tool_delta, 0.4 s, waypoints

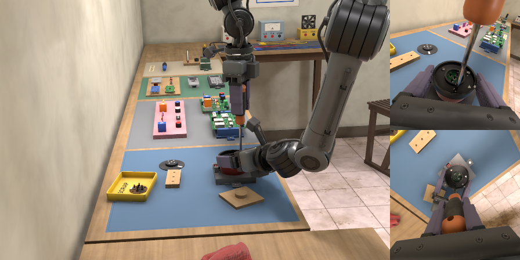R 100 345 1135, 2 100 0, 47 0 88, 33. L 87 487 1152, -48 31 82, 86 0 51, 81. Base. Camera 544, -1 33 94, 100 4 0

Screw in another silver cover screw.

R500501492499500488487 L500499500500500500491 B500500500
